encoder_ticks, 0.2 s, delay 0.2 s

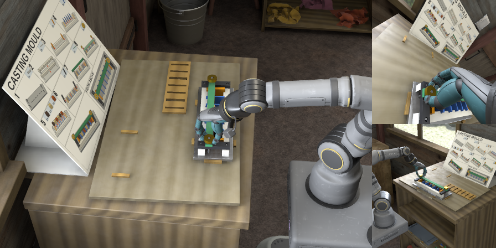R joints 36 -27 42 119 -6 52 41, 404 45 78, 0 0 -100, 86 -52 0, 19, tips 12 24 104, 20 56 105, 5 56 105. Torso joints 359. Base. Camera 348 1082 1112, 8 -72 -69, -99 -10 -1
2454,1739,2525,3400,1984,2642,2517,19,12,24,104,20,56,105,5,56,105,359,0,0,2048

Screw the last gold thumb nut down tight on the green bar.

2817,1750,2898,3231,1918,2919,2978,3,15,39,99,19,47,103,5,49,102,359,0,0,2048
